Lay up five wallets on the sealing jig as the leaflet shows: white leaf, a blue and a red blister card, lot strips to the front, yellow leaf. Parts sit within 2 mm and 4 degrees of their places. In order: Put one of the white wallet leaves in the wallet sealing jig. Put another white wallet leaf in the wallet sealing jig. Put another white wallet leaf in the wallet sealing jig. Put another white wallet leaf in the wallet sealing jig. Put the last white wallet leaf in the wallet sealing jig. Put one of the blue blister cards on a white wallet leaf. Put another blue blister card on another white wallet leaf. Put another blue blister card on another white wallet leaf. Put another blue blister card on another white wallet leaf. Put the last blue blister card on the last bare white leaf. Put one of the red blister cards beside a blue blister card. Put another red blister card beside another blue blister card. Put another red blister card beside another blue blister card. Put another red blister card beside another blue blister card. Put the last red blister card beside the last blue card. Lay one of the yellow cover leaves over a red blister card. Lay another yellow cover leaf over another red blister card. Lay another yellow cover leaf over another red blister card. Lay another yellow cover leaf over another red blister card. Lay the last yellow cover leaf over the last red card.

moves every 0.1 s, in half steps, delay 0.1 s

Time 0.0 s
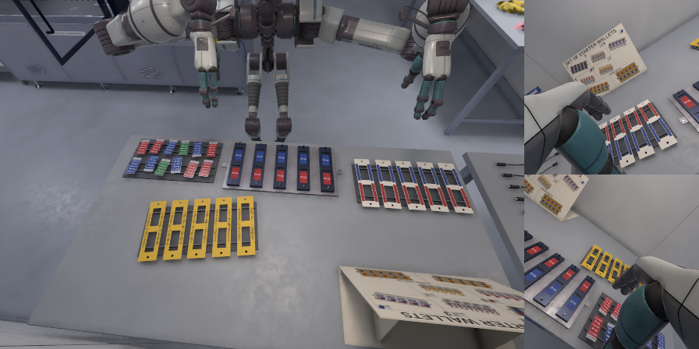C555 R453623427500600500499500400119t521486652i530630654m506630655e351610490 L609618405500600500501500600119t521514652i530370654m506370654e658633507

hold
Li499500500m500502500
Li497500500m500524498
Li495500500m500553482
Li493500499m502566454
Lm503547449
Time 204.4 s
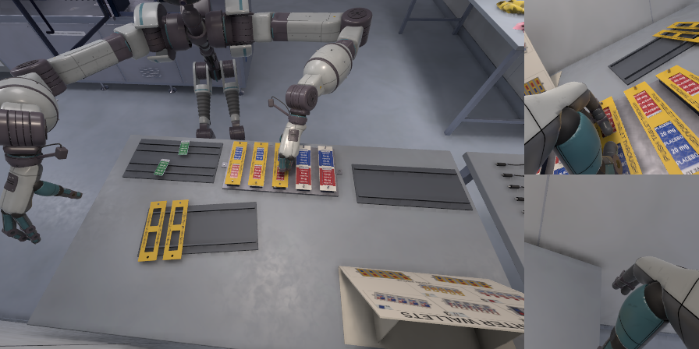C555 R349647321500600500457500410119t521486652i530630654m506630654e297619439 L510679388485599497507504600004t524461633i527427636m509446587e586616510

Lt500502500i500498500
Lt500504500i499496500
Lt500506500i499492500m500500502
Lt500503500m500500503
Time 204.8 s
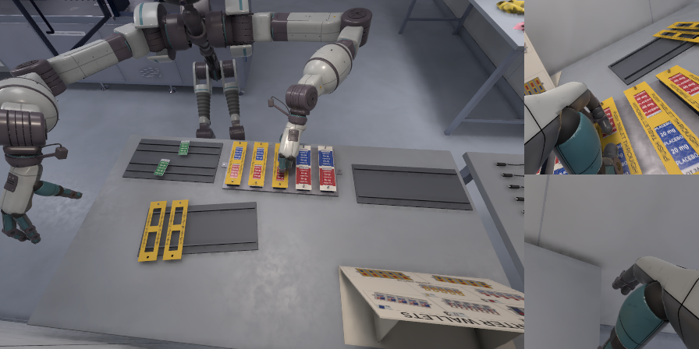C555 R349647321500600500457500410119t521486652i530630654m506630654e297619439 L510679388485599497507504600009t524464633i526424636m509446587e586616510

Lm500500504
Lt500499500
Lm500500502
hold
hold
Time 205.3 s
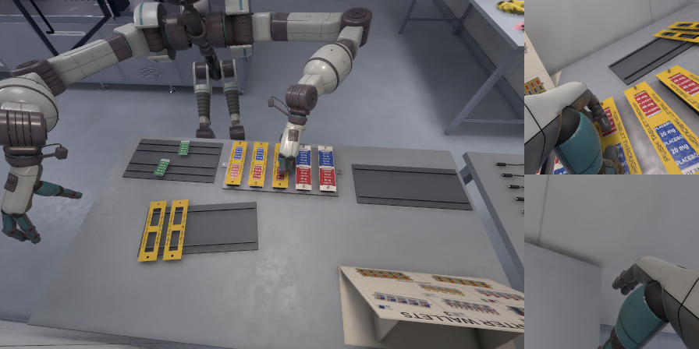C555 R349647321500600500457500410119t521486652i530630654m506630654e297619439 L510679388485599497507504600013t524466633i526418636m509446592e586616510

L497478497
L488458492
L461446472498500499500
L432454453500498497500e467462425
L407470434500496494500e452452399
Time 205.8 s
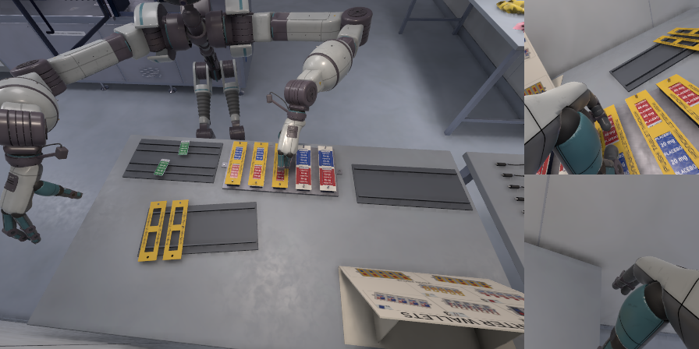C555 R349646321500600500457500410119t521486652i530630654m506630654e297619438 L507672386485599497507504600013t524466633i526418636m509446592e585614507

L396488428500496494500e439460386
L392500427500494494500e432466385
L392500427497494495500e425472387
L392500427497494495500e419472392
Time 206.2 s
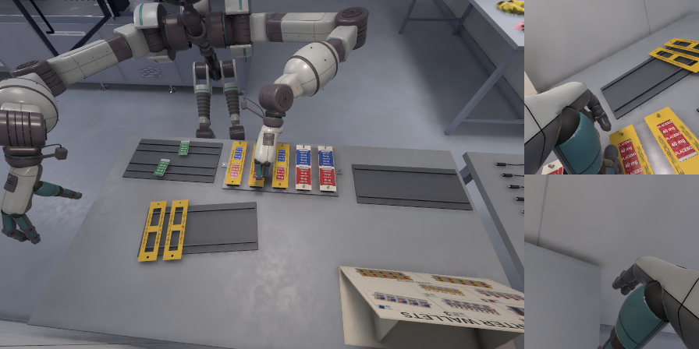C555 R349647321500600500457500410119t521486652i530630654m506630654e297619439 L488668372488599497504503600013t524466633i526418636m509446592e573605486

L393500425497494495500e410480393
L393502425497494495500e407482400
L392502427495494493500e398484403
L392502427496494492500e393488410
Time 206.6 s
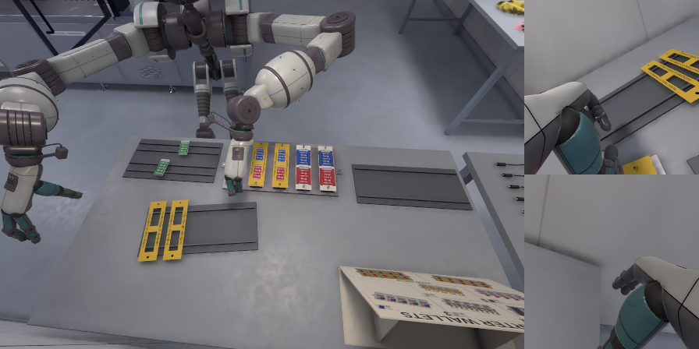C555 R349647321500600500457500410119t521486652i530630654m506630654e297619439 L466668357492600496500504600013t524466633i526418636m509446592e556601464

L392498427498494493500e385490413
L393502425497494495500e386498422
L393498425497494495500e380500428
L396502428497494495500e381506436
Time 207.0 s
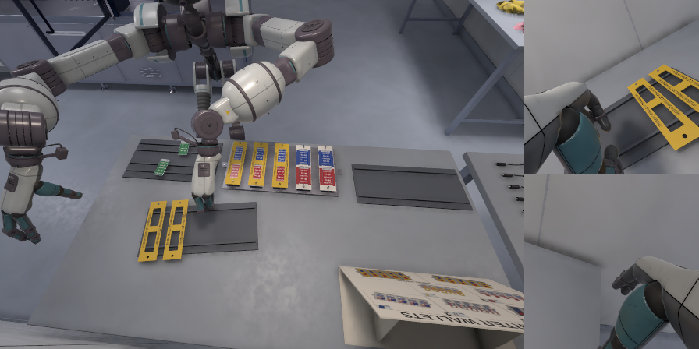C555 R349647321500600500457500410119t521486652i530630654m506630654e297619439 L445668342497600495496505600013t524466633i526418636m509446592e534599447

L401504432e385510444
L422514444497498497500e407510461
L444518461
L474516478
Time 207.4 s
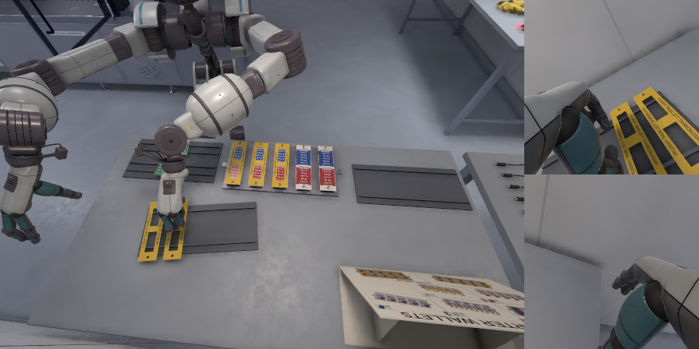C555 R349647321500600500457500410119t521486652i530630654m506630654e297619439 L425669329499600495494505600013t524466633i526418636m509446592e511600435

hold
hold
hold
hold
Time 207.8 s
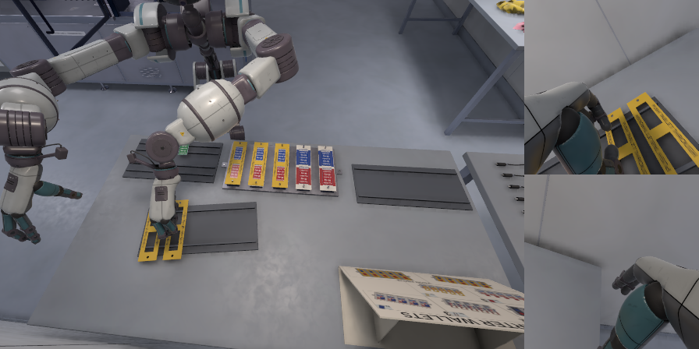C555 R349647321500600500457500410119t521486652i530630654m506630654e297619439 L422671326500600494493506600013t524466633i526418636m509446592e506602433

L499516502
L499532502
L499546502500498500500
L500546500
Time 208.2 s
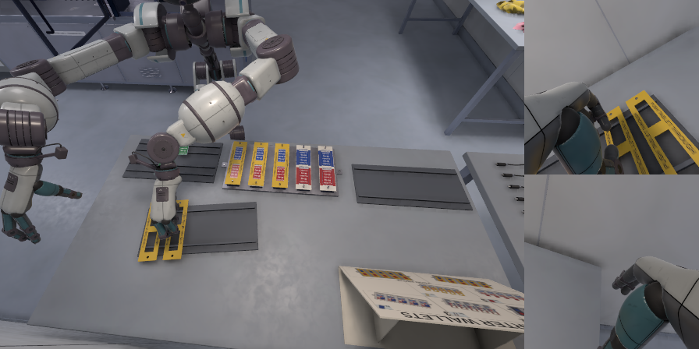C555 R349647321500600500457500410119t521486652i530630654m506630654e297619439 L422674327500600494493506600013t524466633i526418636m509446592e506603433

L500542500e500518497
L500534500e497510497
L500516500e500504500
hold
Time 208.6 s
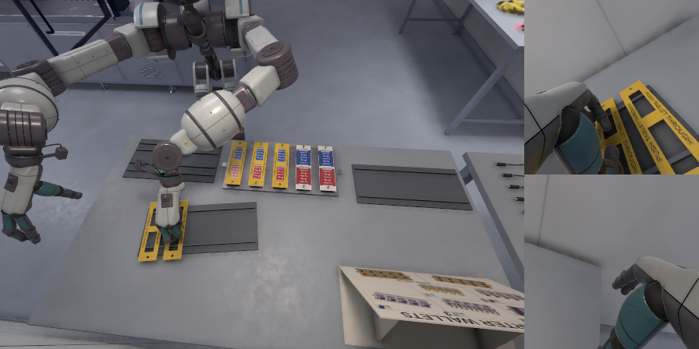C555 R349647321500600500457500410119t521486652i530630654m506630654e297619439 L422683327500600493492506600013t524466633i526418636m509446592e506607432

hold
Lt500499500i500502500
Lt500495500i500506500
L500502500
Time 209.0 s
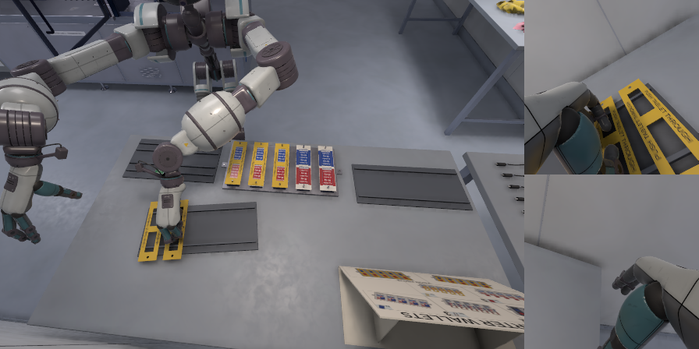C555 R349647321500600500457500410119t521486652i530630654m506630654e297619439 L422683327500600493492507599013t524465633i526418636m509446592e506607432

Li501506500
hold
Lt500499500
Lt500498500
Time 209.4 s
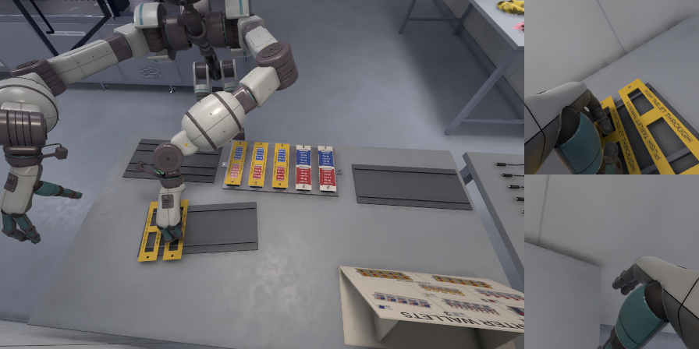C555 R349647321500600500457500410119t521486652i530630654m506630654e297619439 L422683327500600493492507599004t524461633i527426636m509446592e506608432

Lt500501500
Lt500501499i500502499m500500499
Lm500500497
Lt500499499i500502499
Li500503499m500500497
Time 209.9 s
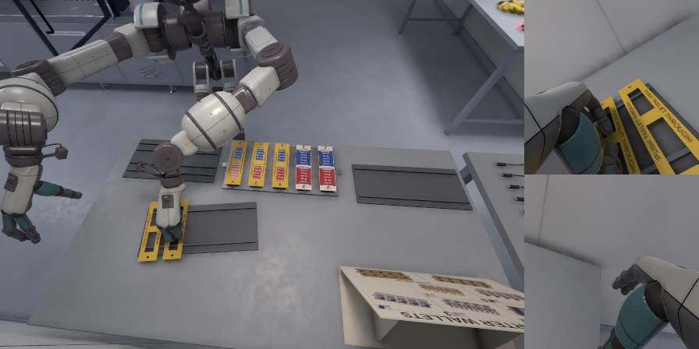C555 R349647321500600500457500410119t521486652i530630654m506630654e297619439 L422683327500600493492507599005t524461633i527427635m509446591e506608432

hold
Lm500500498
hold
hold
L500478500
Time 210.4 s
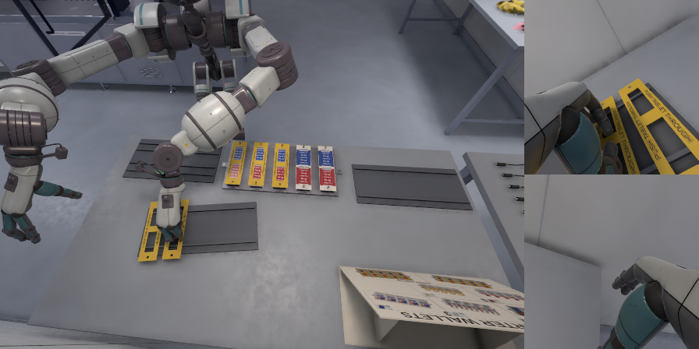C555 R349647321500600500457500410119t521486652i530630654m506630654e297619439 L422683327500600493492507599004t524461633i527428635m509446587e506608432

L504456501
L523430509498502499500e527460518
L550426524e551454527
L583442541500504500500e586462541
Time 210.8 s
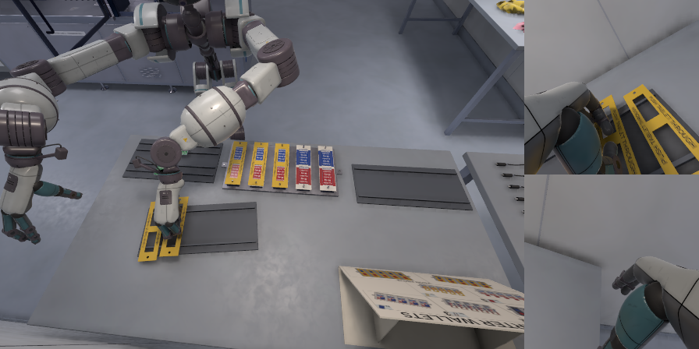C555 R349647321500600500457500410119t521486652i530630654m506630654e297619439 L423676327500600493493507600004t524461633i527428635m509446587e508604433

L608474555e609478553
L622494556502504501500e619490561
L624500558504504501500e618496568
L624500561504506501500e614502573
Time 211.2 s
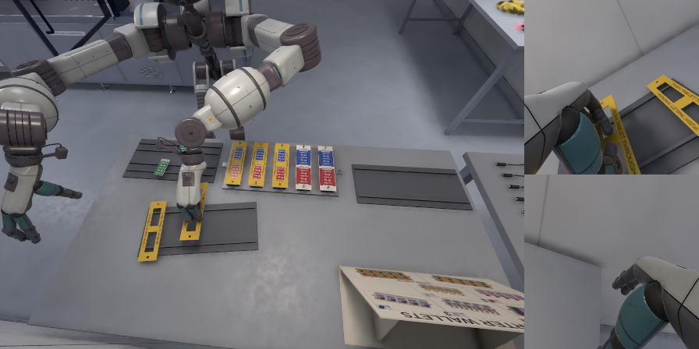C555 R349647321500600500457500410119t521486652i530630654m506630654e297620438 L443668337500600492495508600003t524461633i527428635m509446587e528598443

L623500562e609508576
L623502562503504500500e603510582
L623502559503506500500e597508587
L624504561503506500500e593514592
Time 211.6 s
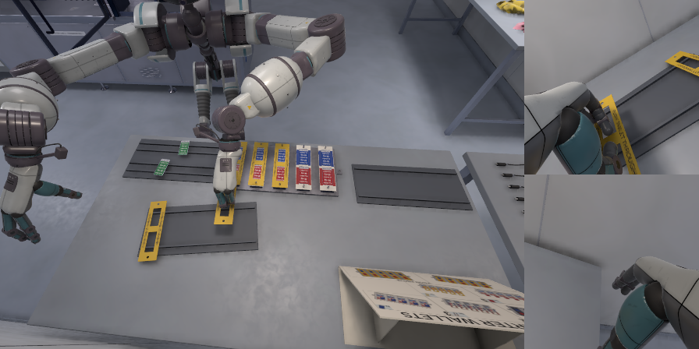C555 R349646321500600500457500410119t521486652i530630654m506630654e297619439 L467668349500600493498507600003t524461633i527428635m509446587e550599459

L626502559503506500500e587518595
L624502561503504500500t501498500i500501500e582522598
L624502561503504500500e575526600
L623500559503504500500e568524602
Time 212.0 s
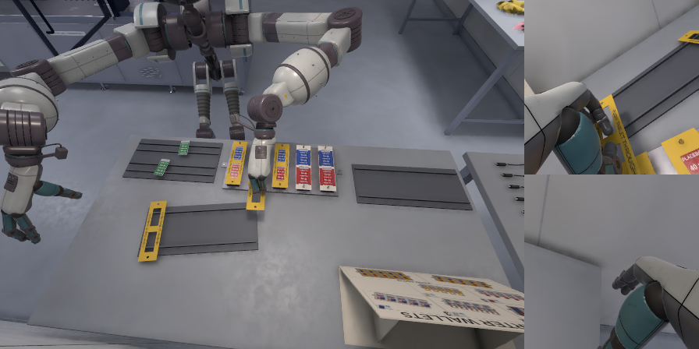C555 R349647321500600500457500410119t521486652i530630654m506630654e297619439 L492668361500600494502506600003t524461633i527428635m509446587e568602478

L623500559503506500500e559528600
L621498558e556530605
L621502561503504500500e547530600
L621504558503504500500
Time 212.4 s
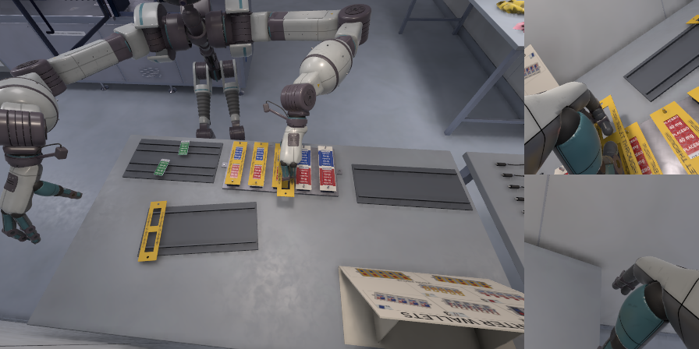C555 R349647321500600500457500410119t521486652i530630654m506630654e297620439 L516668373499600494506506600003t524460633i527428636m509446587e581608499

L614508554e534546589
L592520543e526548572
L562528529e515534547
L531522513e506514521
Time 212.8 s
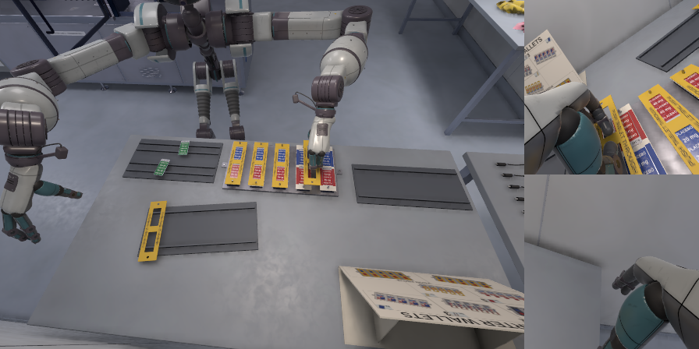C555 R349647321500600500457500410119t521486652i530630654m506630654e297620439 L539670384499600495508505600003t524460633i527428636m509446587e588617517

hold
hold
hold
hold
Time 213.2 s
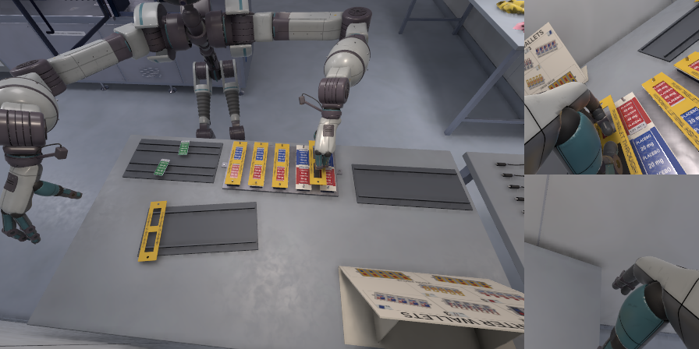C555 R349647321500600500457500410119t521486652i530630654m506630654e297619439 L542673385499600495508505600003t524460633i527428636m509446587e589619520

L473502501502502501500
L449504501504502501500
L439510501504500501500
L450514500504500501500
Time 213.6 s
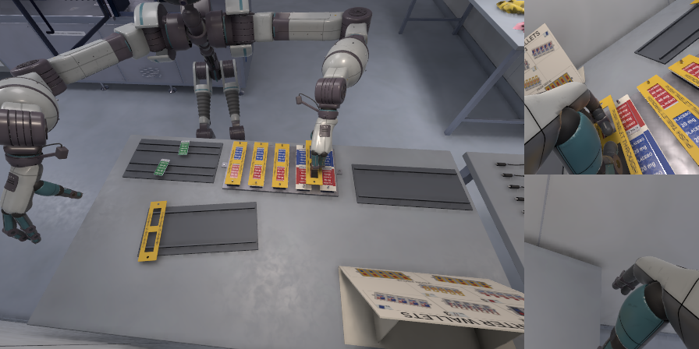C555 R349647321500600500457500410119t521486652i530630654m506630654e297619439 L538673386499600497508504600003t524460633i527428636m509446587e588618518

L470516501
L490512499
L500512500
L502510501
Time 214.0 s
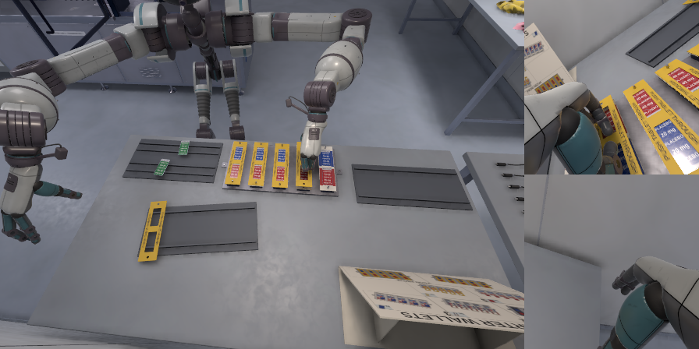C555 R349647321500600500457500410119t521486652i530630654m506630654e297619439 L531676386499600498508502600003t524460633i527428636m509446587e588618515

L500510500
L500510500
L500508500e498496499
L500506500t500499500e498492499
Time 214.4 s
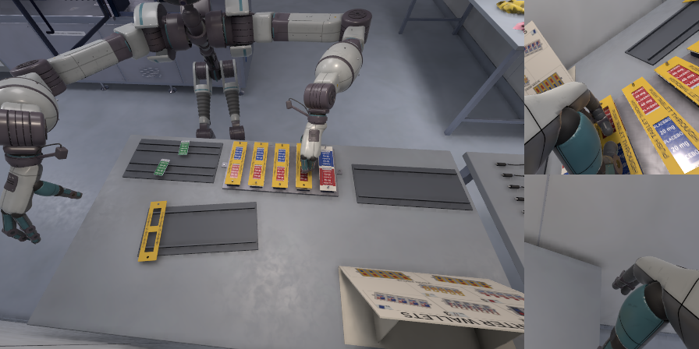C555 R349647321500600500457500410119t521486652i530630654m506630654e297619439 L531678386498600498508502600003t524460633i527428636m509446587e588619515

Li500501500e500496500
Lt500501500i500499500
hold
Lt500502500i500498500
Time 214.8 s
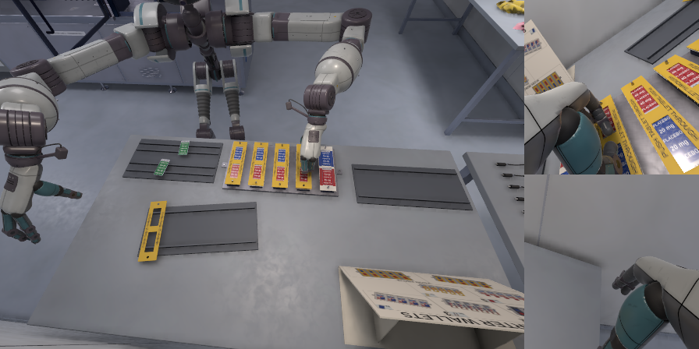C555 R349647321500600500457500410119t521486652i530630654m506630654e297619439 L531679386498600498508502600003t524460633i527428636m509446587e587618515

Lt500502500
Lt500503500i499496500
Lt500506500i499491500m500500502
Lt500504500m500500504
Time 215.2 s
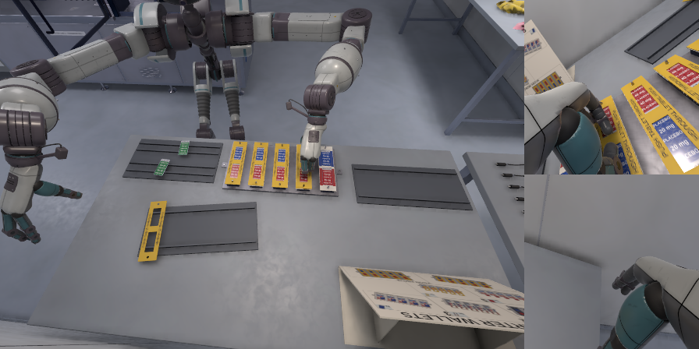C555 R349647321500600500457500410119t521486652i530630654m506630654e297619439 L531679386498600498508502600007t524463633i527426636m509446587e588618515

Lt500501500i499496500
Li500499500m499500503
hold
hold
L496476499m500500501
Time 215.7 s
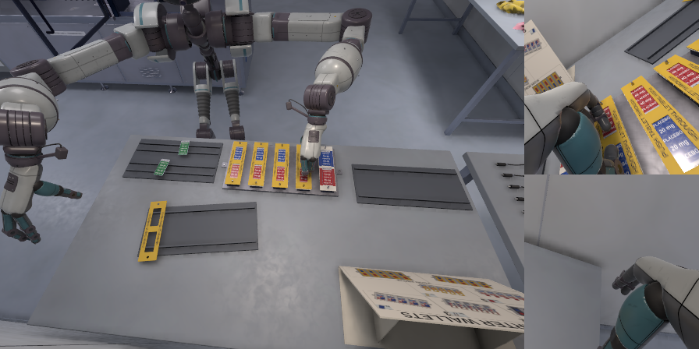C555 R349647321500600500457500410119t521486652i530630654m506630654e297619439 L531679386498600498508502600013t524466633i526418636m508446592e588618515

L484454494
L451444477500498500500
L416458460500496500500e474464431
L388476447e461460404
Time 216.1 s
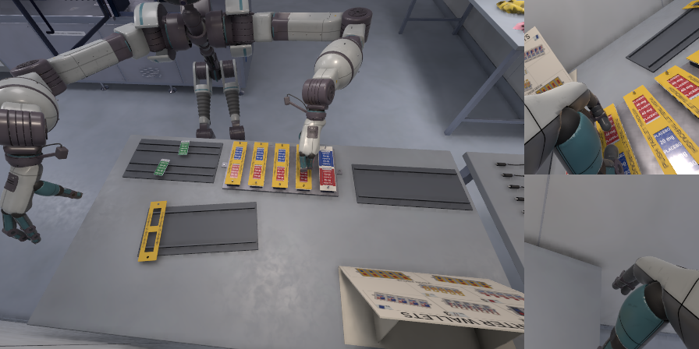C555 R349646321500600500457500410119t521486652i530630654m506630654e297619439 L527672384498600498508502600013t524466633i526418636m508446593e587616512

L379490442498496499500e455464399
L376498442e447470395
L378500444497496500500e439474393
L378502444497496500500e433474396
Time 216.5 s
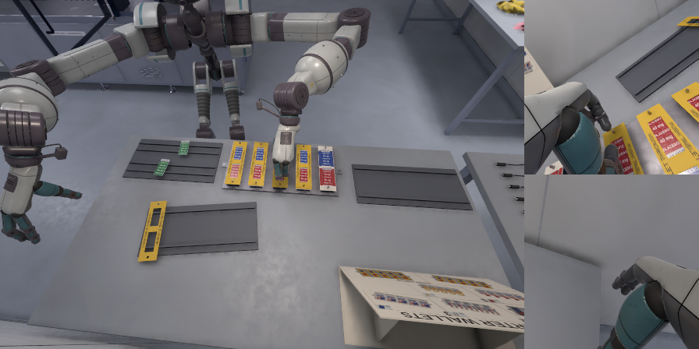C555 R349647321500600500457500410119t521486652i530630654m506630654e297619439 L504668373498600498505502600013t524466633i526418636m508446593e578608492

L376500442497494500500e426480395
L376500442496494499500e419482397
L375500444e415482405
L375502444497496500500e409486407
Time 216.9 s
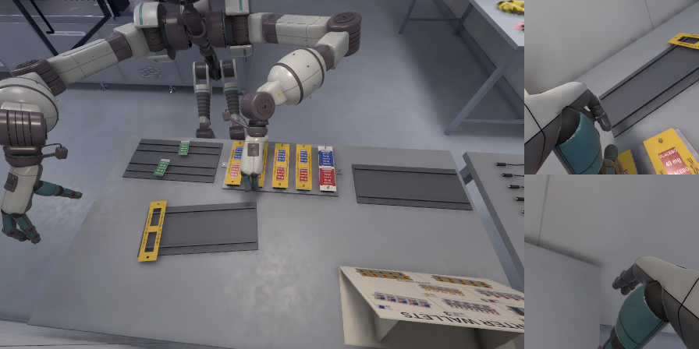C555 R349646321500600500457500410119t521486652i530630654m506630654e297619439 L480668361499600497501503600013t524466633i526418636m508446593e563604471

L376500442497494500500e402492409
L376496442496494499500e398488416
L378500444496496499500e396496422
L376498442496496499500e390496428
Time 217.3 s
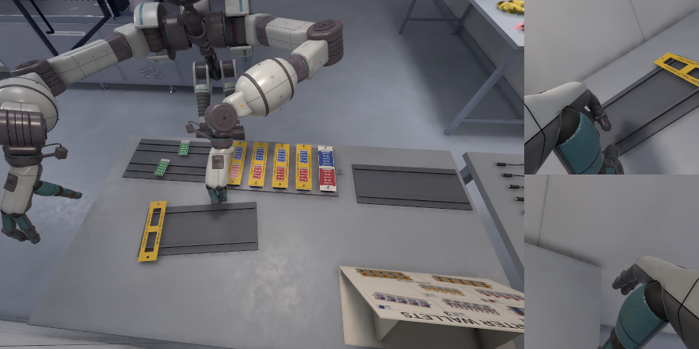C555 R349647321500600500457500410119t521486652i530630654m506630654e297619439 L455669350499600496498504600013t524466633i526418636m508446593e544601453

L378502444497496500500e387502433
L378502444497496500500e380502438
L379500442497496500500e375504444
L379500442496496499500e372512450
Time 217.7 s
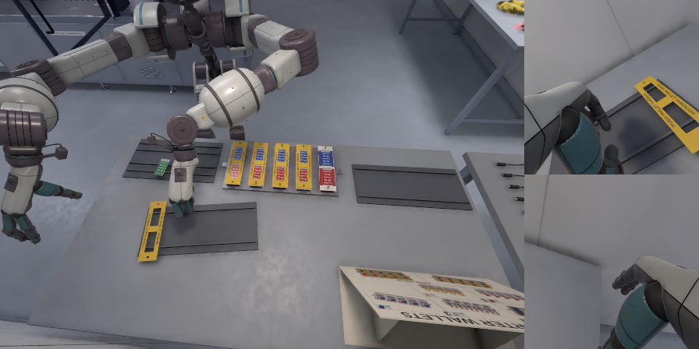C555 R349647321500600500457500410119t521486652i530630654m506630654e297619439 L430669339499600495495505600013t524466633i526418636m508446593e521601439

L385504447496496499500e376516458
L407512455e395520469
L435518469e426520479
L469516481e464516490
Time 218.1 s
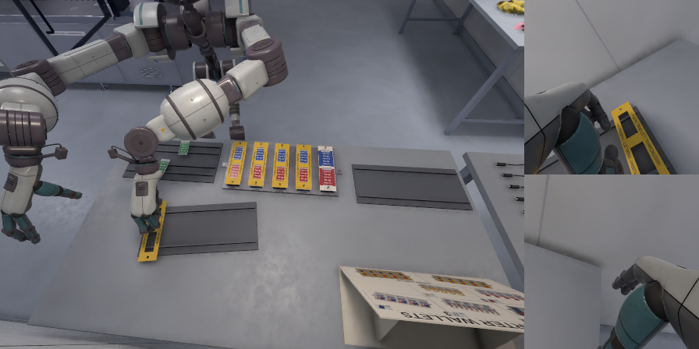C555 R349647321500600500457500410119t521486652i530630654m506630654e297619439 L407669328500600494493506600013t524466633i526418636m508446593e496604430

hold
hold
hold
hold
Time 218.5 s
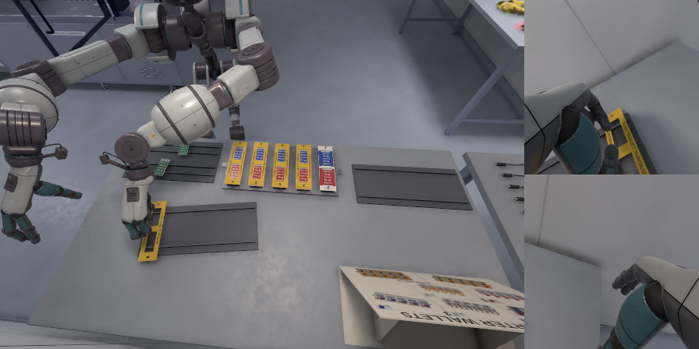C555 R349647321500600500457500410119t521486652i530630654m506630654e297620438 L403671326500600493493507599013t524466633i526418636m508446593e491606429

L500516500
L500532500
L500546500
L500546500e494516495
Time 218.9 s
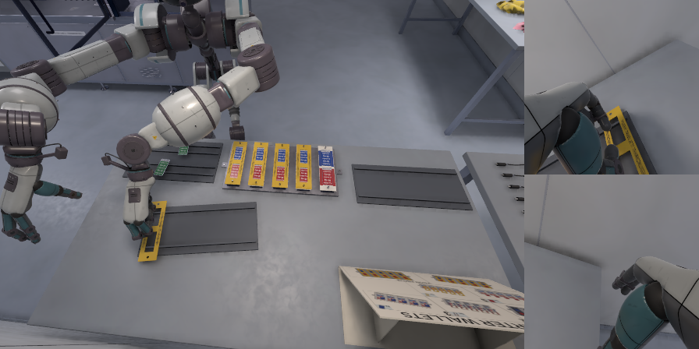C555 R349647321500600500457500410119t521486652i530630654m506630654e297620438 L403674326500600493493507599013t524466633i526418636m508446593e491607429

L500542500e495516496
L499530502
L499518502
L500508500
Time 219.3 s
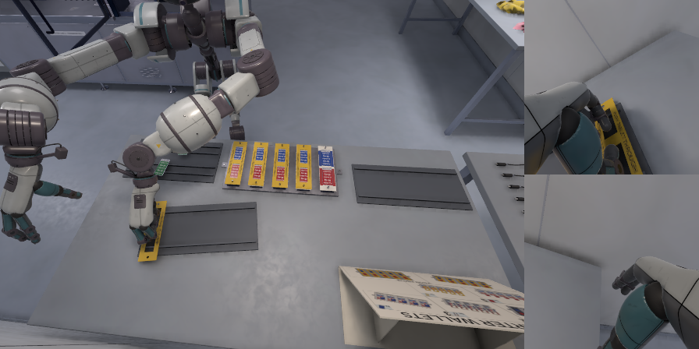C555 R349647321500600500457500410119t521486652i530630654m506630654e297619439 L403682326500600493493507599013t524466633i526418636m508446593e491611428

hold
Lt500499500i500502500
Lt500495500i500505500
Li500505500
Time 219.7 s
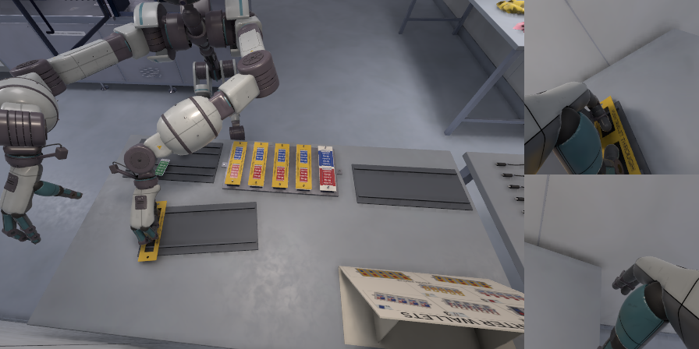C555 R349647321500600500457500410119t521486652i530630654m506630654e297619439 L403683326500600493493507599013t524465633i526419636m508446593e491612428

Li501505500
Li500504500
Lt500499500i500503500
Lt500498500
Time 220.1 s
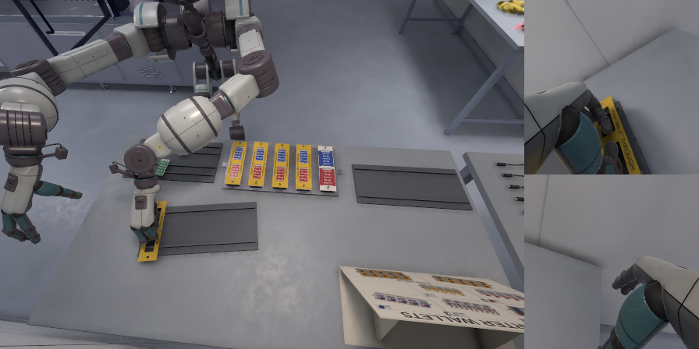C555 R349647321500600500457500410119t521486652i530630654m506630654e297619439 L403683326500600493493507599005t524461633i527425636m508446593e491612428

Lt500497500
Lt500500499i500502499m500500499
Lm500500497
Lt500500499i500504498
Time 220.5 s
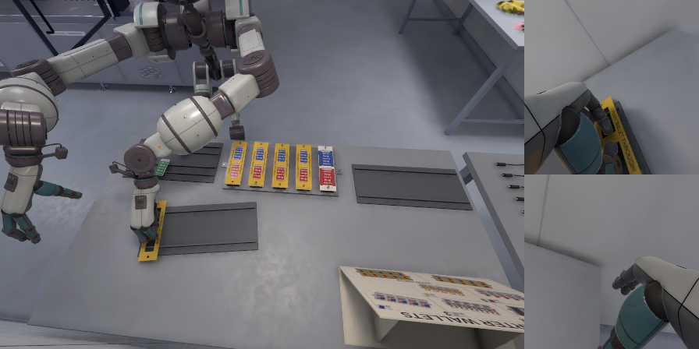C555 R349647321500600500457500410119t521486652i530630654m506630654e297619439 L403683326500600493493507599003t524460633i527426636m508446592e491612428

Lt500499500m500500497
Li500502499m500500497
hold
hold
L500480500
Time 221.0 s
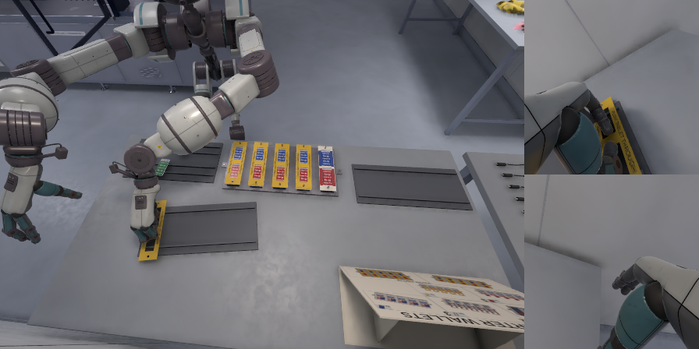C555 R349647321500600500457500410119t521486652i530630654m506630654e297619439 L403683326500600493493507599004t524460633i527427636m508446588e491612428

L504458501
L523432507e523462509
L548426517501502498500e550452516
L583440529e585460527
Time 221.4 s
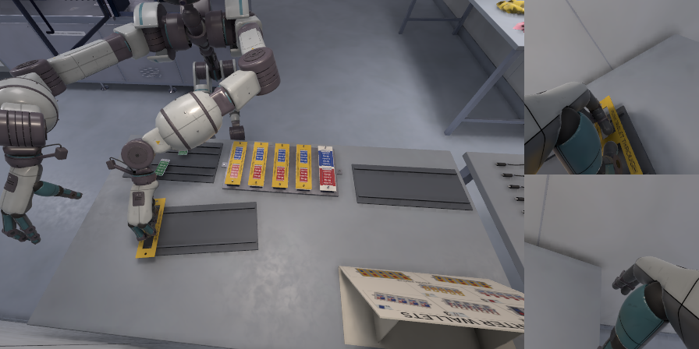C555 R349647321500600500457500410119t521486652i530630654m506630654e297619439 L404677326500600493493507599004t524460633i527427635m508446587e493608429

L610470541e614478536
Re497496503 L626492543502502501500e626486543
L627498545503504500500e622488551
L627502545503504500500e618494555
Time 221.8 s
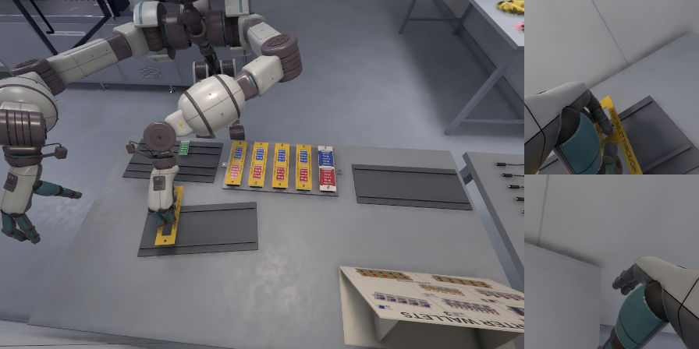C555 R349646321500600500457500410119t521486652i530630654m506630654e297619439 L424668333500600492494508600004t524460633i527427635m508446587e513602436

L626500543503504500500e616498561
L627498545503504500500e612502566
L627502548504504501500e607510569
L627502545504504501500e600506574
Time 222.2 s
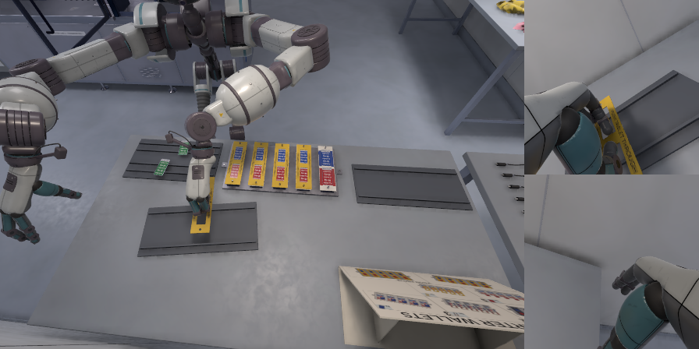C555 R349646321500600500457500410119t521486652i530630654m506630654e297619439 L449668342500600493497507600004t524460633i527427635m508446587e536601447

L626502543503504500500e594508577
L626500543503504500500e591510582
L626500546503504500500e587512586
L627500545503504500500e580512588
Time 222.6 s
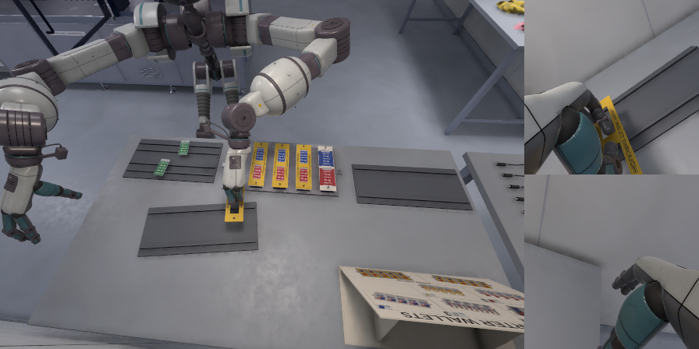C555 R349647321500600500457500410119t521486652i530630654m506630654e297619439 L474668351500600494500506600004t524460633i527427635m508446587e556603463

L626500543503504500500e573516588
L626502543503504500500e568524589
L626498543e561522589
L626500546503504500500e556524589
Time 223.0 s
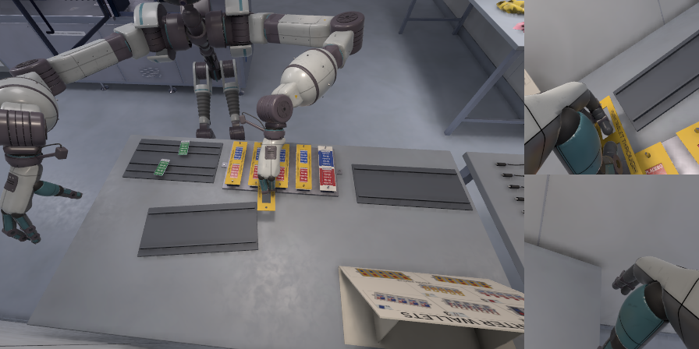C555 R349647321500600500457500410119t521486652i530630654m506630654e297619439 L499668360500600495503505600004t524460633i527427635m508446587e571607481

L624498545e550522589
L624502545503504500500e544524587
L626500543e538522585
L627500545501504498500e534524584
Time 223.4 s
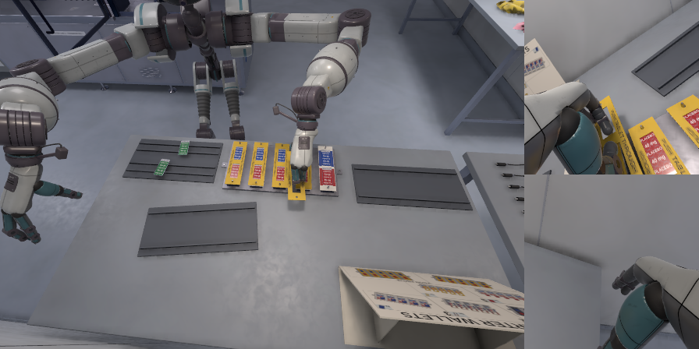C555 R349647321500600500457500410119t521486652i530630654m506630654e297619439 L524668369500600496505504600004t524460633i527427635m508446587e581612499

L624500545e529526580
L623504544502502501500e523522572
L615508540502502501500
L593518532
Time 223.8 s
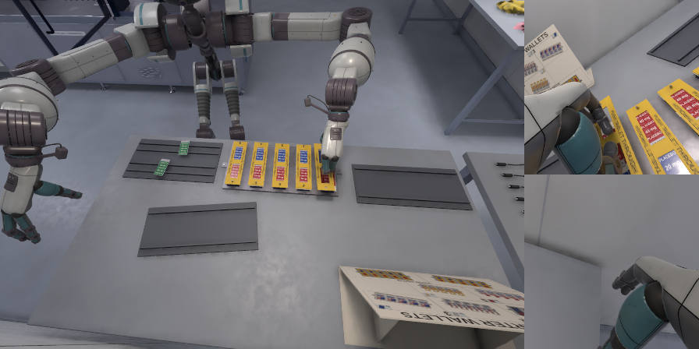C555 R349646321500600500457500410119t521486652i530630654m506630654e297619439 L549668378500600496508504600004t524460633i527427635m508446587e588616515

L562528523
L531522510501500498500
L510510503
hold
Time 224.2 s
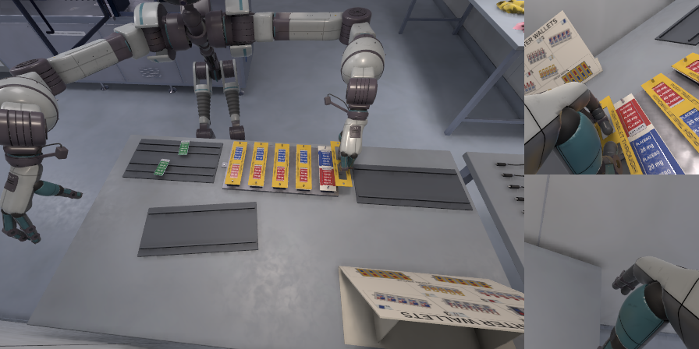C555 R349647321500600500457500410119t521486652i530630654m506630654e297619439 L563673383499600496509504600004t524460633i527427635m508446587e590620523

hold
hold
L473502501501502498500
L446506502
